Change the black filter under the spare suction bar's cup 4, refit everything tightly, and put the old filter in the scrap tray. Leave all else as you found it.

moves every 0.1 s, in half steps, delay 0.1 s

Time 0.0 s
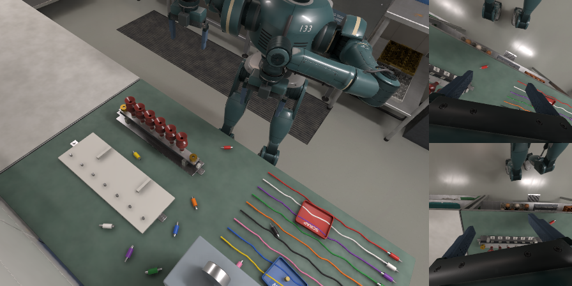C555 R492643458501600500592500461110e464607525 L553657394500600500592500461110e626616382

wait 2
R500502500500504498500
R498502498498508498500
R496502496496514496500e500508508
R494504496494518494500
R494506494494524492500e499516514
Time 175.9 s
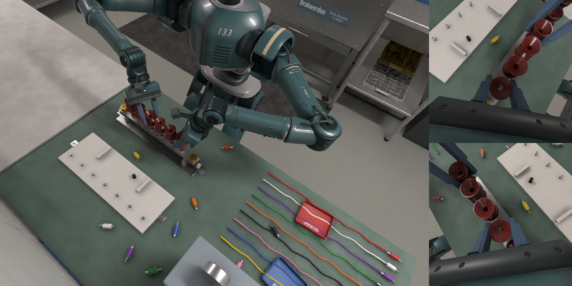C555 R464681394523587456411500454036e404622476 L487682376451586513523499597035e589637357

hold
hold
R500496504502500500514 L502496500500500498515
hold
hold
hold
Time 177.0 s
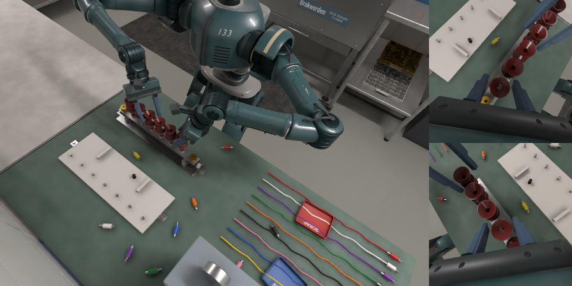C555 R464674394523587456411501455050e404618478 L488676376452587512523499597050e589633356

R481444529500514502540e496464536 L481472489500486498500
R470452545502518500540 L463490478500476496500
R461462558502520500540 L444502467500468494500
R457470566500518500538 L432512457500464494500
R455474568500518500500 L424518452500460496500
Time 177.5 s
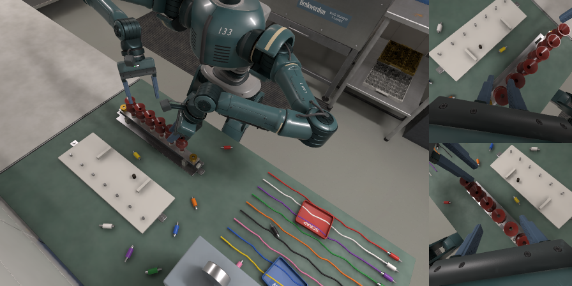C555 R456661405516587454405500468086e402613494 L478671370453588502502498600028e576630354

R455476570500518500500 L422524452500460498500
R455476570500518500500 L422528452498460500500
R455476570500516500500e506510594 L424536452496458502500
R455478568500516500500 L428546453496454504500
R457480564500516500500 L442554463496458506500
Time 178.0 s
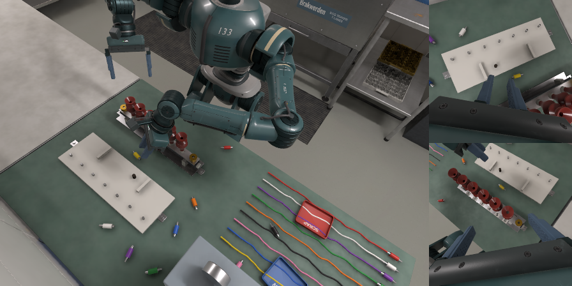C555 R444654425508587451401500484110e403616519 L457679357457589484465500593028e554633354

R463482558500514500500 L465562474498464506500
R470484547500512500500 L483558485498476504500
R478488535500510500500 L494550494498488502500
R485492521 L498532498
R494498508500502500500 L500514500
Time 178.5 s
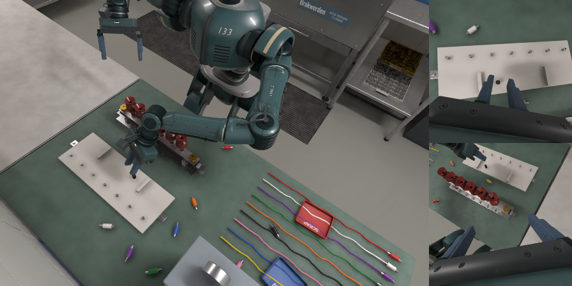C555 R435650438502586450400500496110e406622533 L450693352459587473443500582028e547639356

hold
R500500498
hold
L500508500
L500520500
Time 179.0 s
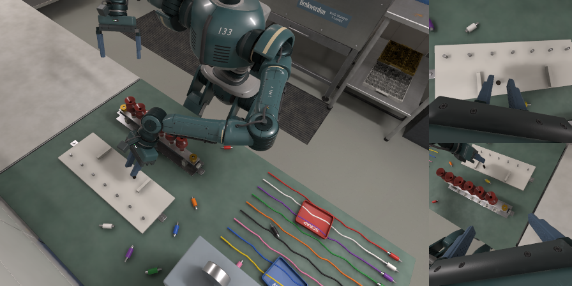C555 R435650438502586450400500496110e406622533 L450694352459587472444500583028e547640356

L500530500
L500534500
L500534500
L500532500500502500500
L500522500
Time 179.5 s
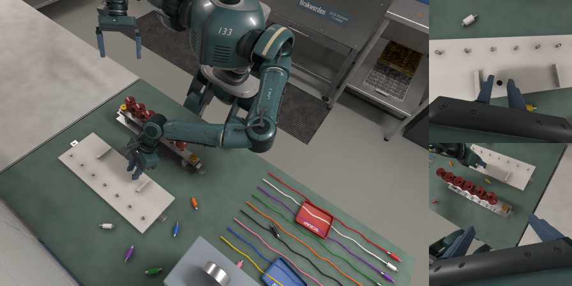C555 R435650438502587450400500496110e406622533 L450702352459587473444499583028e547644357

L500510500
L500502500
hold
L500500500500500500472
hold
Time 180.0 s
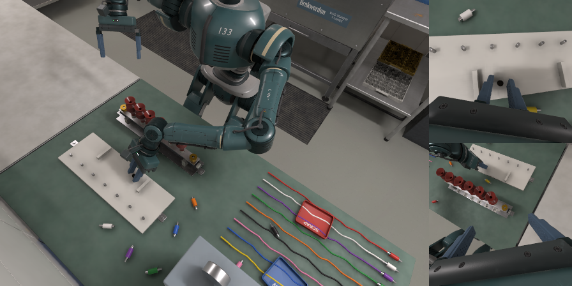C555 R435650438502587450400500496110e406622533 L450705352459587473444500583025e547645357

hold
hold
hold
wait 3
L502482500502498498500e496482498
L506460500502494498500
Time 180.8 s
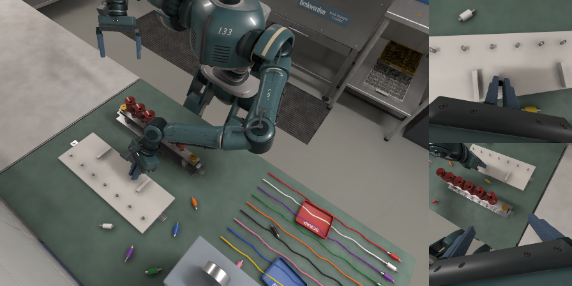C555 R435650438502587450400500496110e406622533 L450704352459587473444499583010e547643356

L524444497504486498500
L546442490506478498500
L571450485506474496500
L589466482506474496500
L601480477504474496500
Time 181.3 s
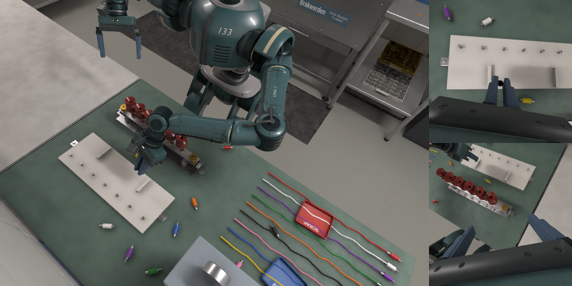C555 R435650438502586450400500496110e406622533 L462690350466589470431498572010e557636354

L603492477504476496500
L603498477504476496500
L605502477504476496500e584492506
L605502479502478496500e587488510
Re500500502 L605502479502478498500
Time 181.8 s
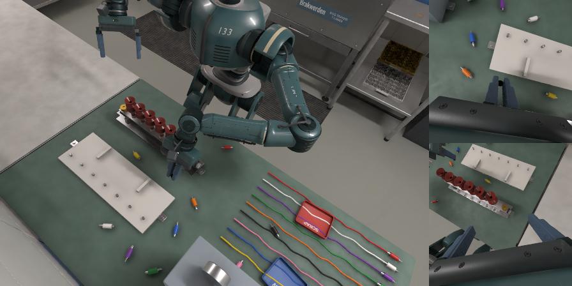C555 R435650438502586450400500496110e406622533 L490689343476591466416498555010e581634355

L603502479502476498500
L603500477500476496500
L603502477500478496500
L603500477500478498500
L605500477500478498500
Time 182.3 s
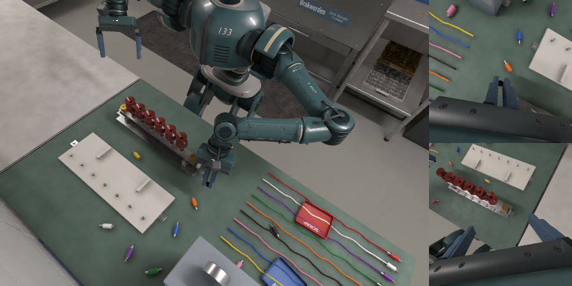C555 R435650438502587450400500496110e407622533 L518689337486592463407500535010e604634363

L605502479500478498500
L603502479500476498500
L603500477498476498500
L603500477496478498500
L603500479496478498500
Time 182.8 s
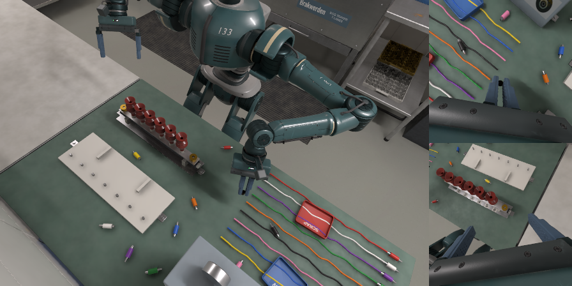C555 R435650438502587450400500496110e407622533 L547689331495591460401501514010e623633378

L603500479498478498500
L603500477496476500500
L605500477496476500500e539498558
L605500479496478498500e535500554
L603502479494478498500e530502553
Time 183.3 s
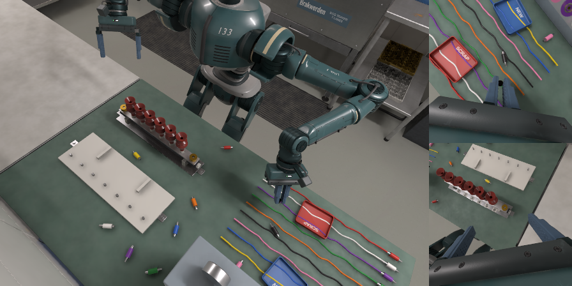C555 R435650438502587450400500496110e407622533 L575689325505590457400502493010e635632394

L601506477494476500500
L595512480494476500500
L585518484494478500500
L560524489494484500500
L534526492496488500500
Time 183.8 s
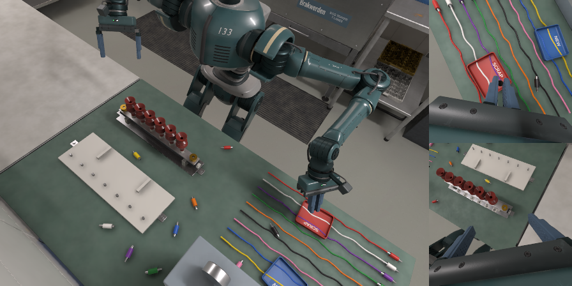C555 R435650438502587450400500496110e407622533 L600692319514588454404500472010e639631404

L516516495
L504506498498498500500
hold
hold
hold
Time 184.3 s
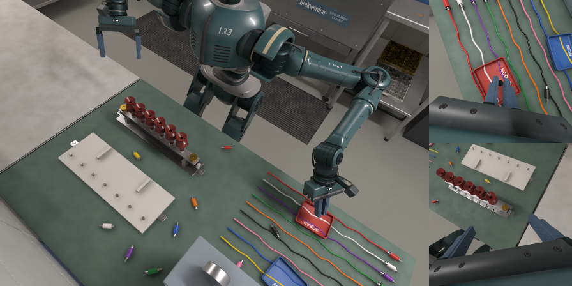C555 R435650438502587450400500496110e407622533 L603695318515587453405500468010e639631404

hold
L498498500
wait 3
L502514496
L506528494
L506534494
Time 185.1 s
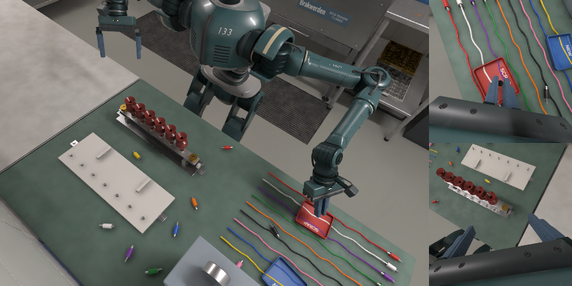C555 R435650438502587450400500496110e407622533 L603697318515587453405500469010e639631403

L504532494
L502530496
L500528500502500500500
L500516502
hold
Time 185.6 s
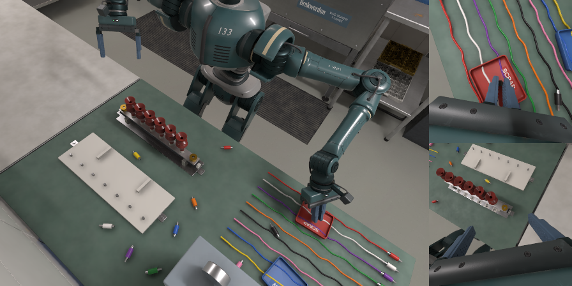C555 R435650438502587450400500496110e407622533 L604705317515587453405500468010e638631400

hold
L500500500500500500514
hold
hold
hold
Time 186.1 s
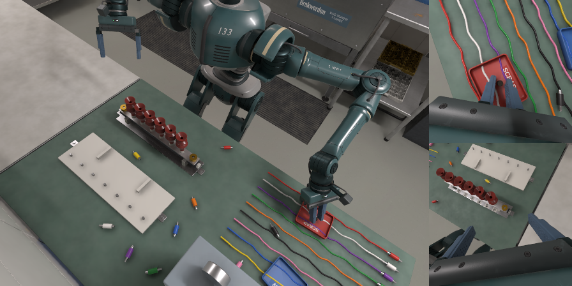C555 R435650438502587450400500496110e407622533 L604705317515587453405500468024e638631400

L500496500
L500480500e504506508
L500460500500500500536e505506514
L498436504e505502518
L496418510500500500540e507502524
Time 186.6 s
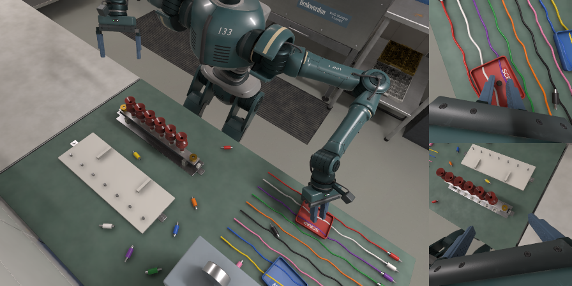C555 R435650438502587450400500496110e407622533 L604699317516587453405500468031e639632403

L493408522500500500540
L490408535500500500540
L484420547500500500540
L481436555500500500540
L484454549500500500538
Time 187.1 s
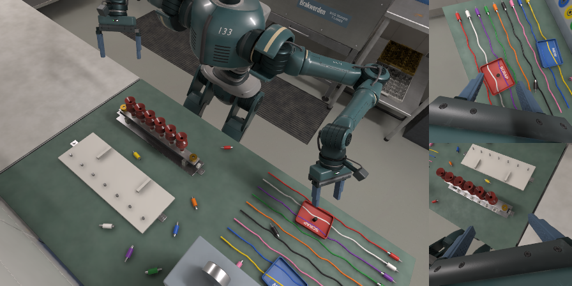C555 R435650438502587450400500496110e407622533 L601676326515587453405500469076e641632411

L490470535e505508514
R500500500 L493486518
hold
hold
hold
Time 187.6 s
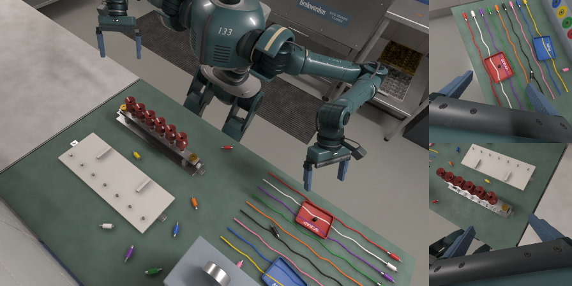C555 R435650438502587450400500496110e407622533 L599670333515587453405500469110e642633413

hold
hold
hold
hold
hold
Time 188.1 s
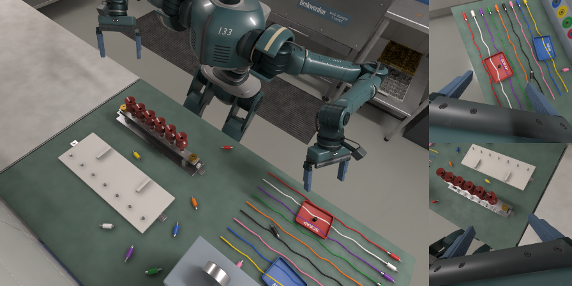C555 R435650438502587450400500496110e407622533 L599670332515587453405500469110e642633413

hold
hold
hold
hold
hold
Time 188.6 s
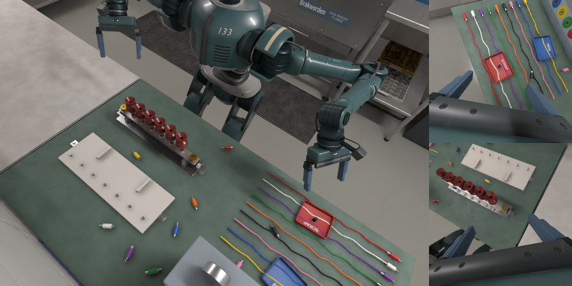C555 R435650438502587450400500496110e407622533 L599670332515587453405500469110e642633413

done
